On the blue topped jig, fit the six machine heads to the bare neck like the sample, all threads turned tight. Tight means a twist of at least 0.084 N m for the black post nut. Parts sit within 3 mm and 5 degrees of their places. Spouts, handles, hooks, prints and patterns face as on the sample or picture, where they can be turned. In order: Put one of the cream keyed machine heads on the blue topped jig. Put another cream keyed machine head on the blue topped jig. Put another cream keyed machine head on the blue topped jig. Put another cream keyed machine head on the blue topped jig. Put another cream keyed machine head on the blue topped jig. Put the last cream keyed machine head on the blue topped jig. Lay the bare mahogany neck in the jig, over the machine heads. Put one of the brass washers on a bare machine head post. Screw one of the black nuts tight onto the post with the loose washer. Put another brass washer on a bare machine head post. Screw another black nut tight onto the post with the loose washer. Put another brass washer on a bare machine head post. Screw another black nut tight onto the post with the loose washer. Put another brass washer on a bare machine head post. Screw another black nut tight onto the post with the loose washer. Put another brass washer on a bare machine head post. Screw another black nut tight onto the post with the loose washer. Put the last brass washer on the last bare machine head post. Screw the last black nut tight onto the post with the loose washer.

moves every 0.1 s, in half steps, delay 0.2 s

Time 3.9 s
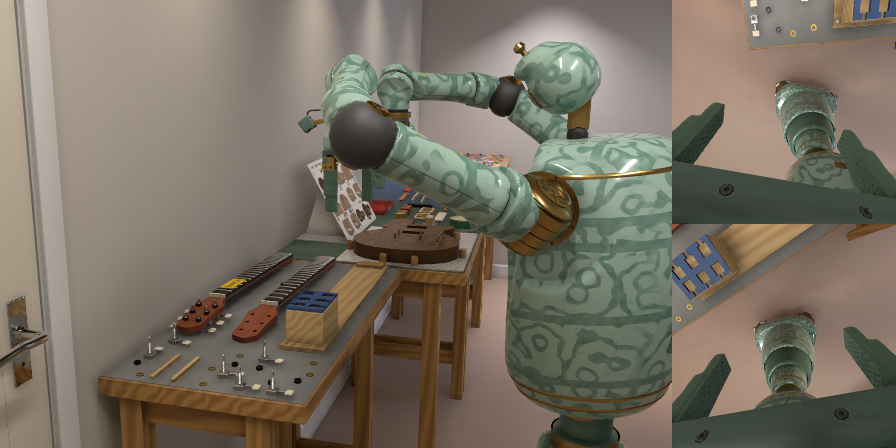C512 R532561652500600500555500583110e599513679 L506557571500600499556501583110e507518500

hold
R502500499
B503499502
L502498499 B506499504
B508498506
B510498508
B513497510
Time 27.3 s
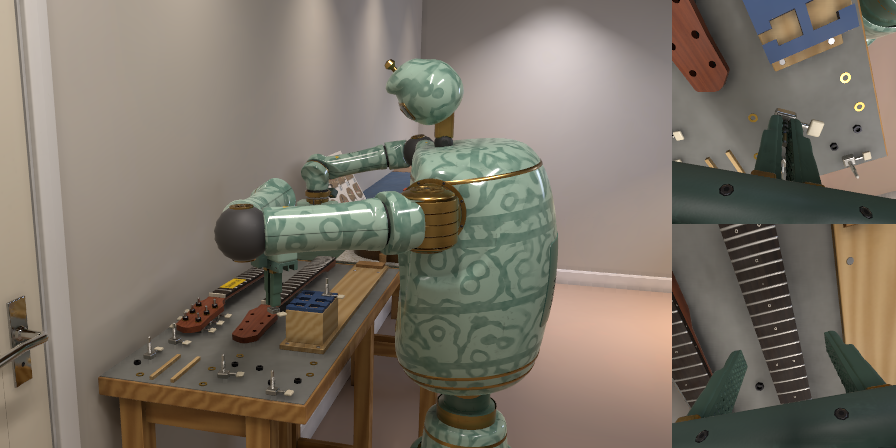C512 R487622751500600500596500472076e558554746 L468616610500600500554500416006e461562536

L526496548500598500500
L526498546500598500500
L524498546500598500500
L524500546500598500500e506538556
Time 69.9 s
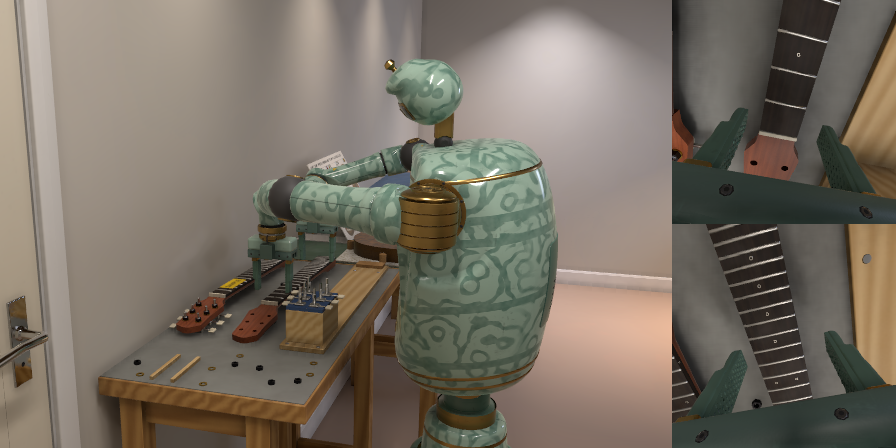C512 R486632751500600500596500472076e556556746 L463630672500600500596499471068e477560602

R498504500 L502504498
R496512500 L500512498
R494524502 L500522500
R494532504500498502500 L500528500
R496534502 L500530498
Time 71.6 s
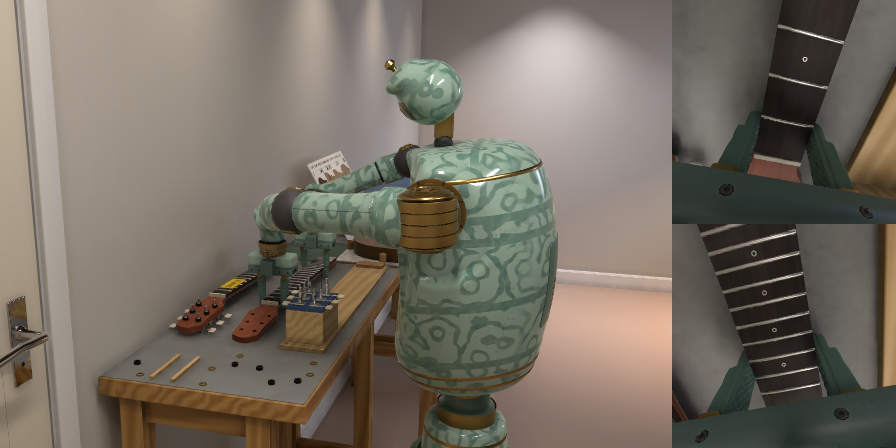C512 R485643751500600500596500472053e552560745 L463639672500600500596500471043e478566603

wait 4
R502494500 L500494500
R502486500 L500486500e500484500
R502474498 L502472498
R504462496 L506458496
R512456494496500500500 L514442496498498502500
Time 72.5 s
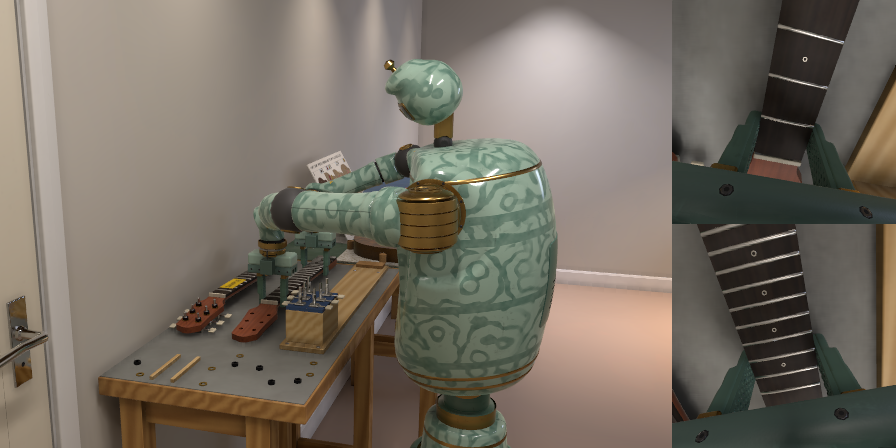C512 R485642751500600499596500472053e553560746 L463639672500600500596500471043e478565603

R520450490494500502500 L522428494494500502500
R528446486492500502500 L528420492492500502500
R532444484490500502500 L534414490492500502500e500456496
R542448480490500502500 L544418486492500502500e502450492
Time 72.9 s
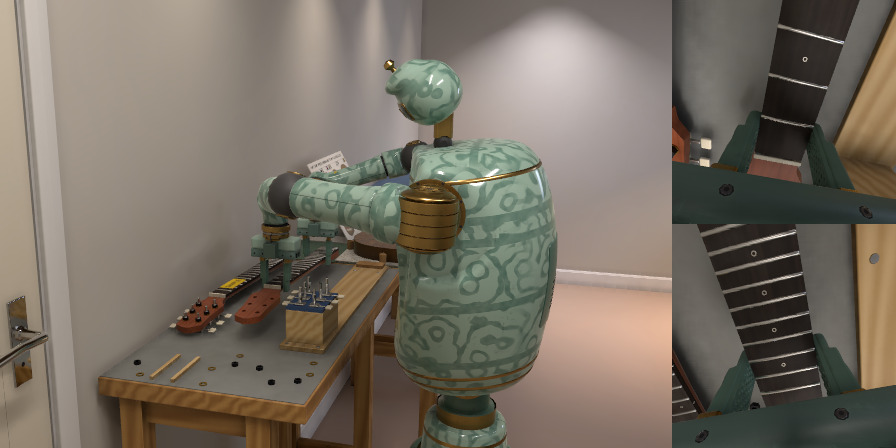C512 R487633750499600497596501472053e558557746 L465627671499600497596500471043e477557602

R552454476492500502500 L556430484494500502500
R566468474494500500500 L570450482
R576482472 L580470480498500498500
R576490472 L580486482500500498500
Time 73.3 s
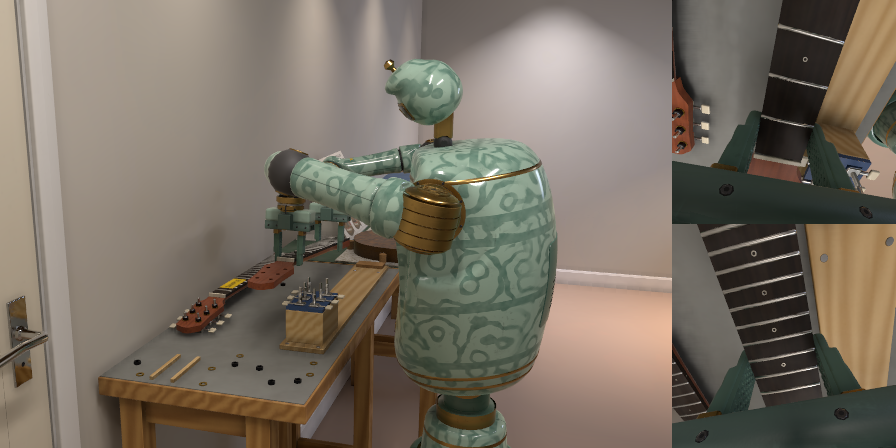C512 R496623747496600491596501472053e571557747 L474611668496599490596501471043e478545601

R570496476 L574494484
R554504478 L558502488
R538510484 L542510494
R522512488 L526512498
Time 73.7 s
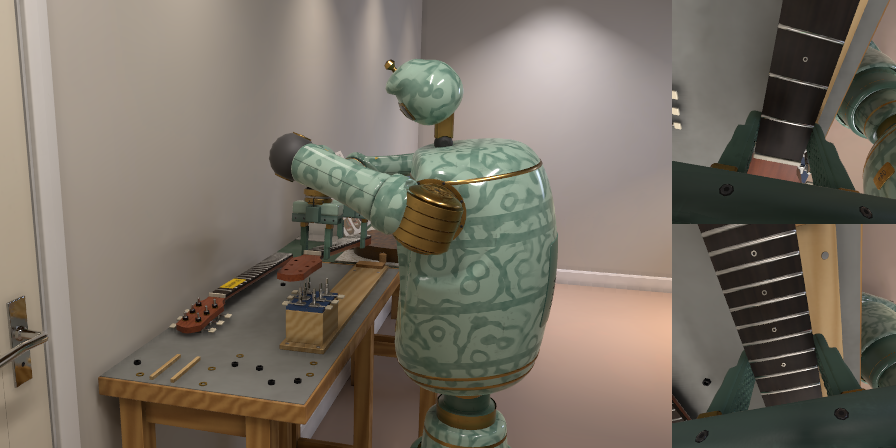C512 R512620742496599490596501473053e587561745 L491607663496599488596501472043e478538599

R508510492498500500500 L514510502
R502504494
L504502504
hold
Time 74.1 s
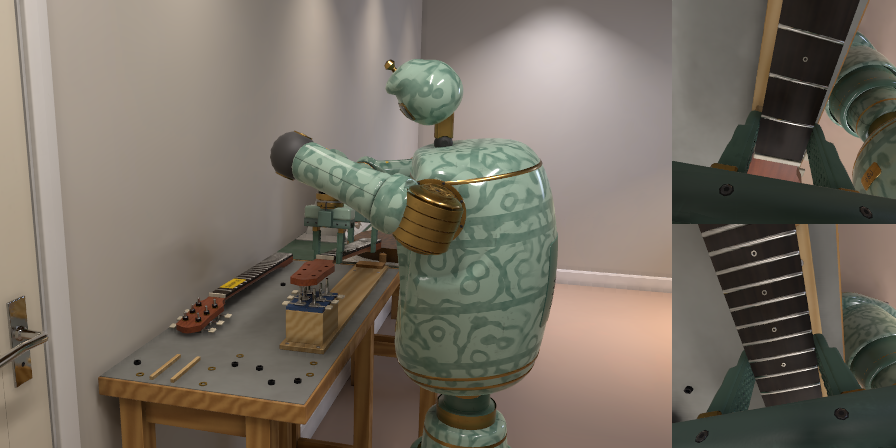C512 R518623741496599490596501472053e593563744 L496610662496599488596500472043e479538600

L504498502
hold
R500500498 L502502502
R500502500500500500500 L502506500
R498510498 L502514498
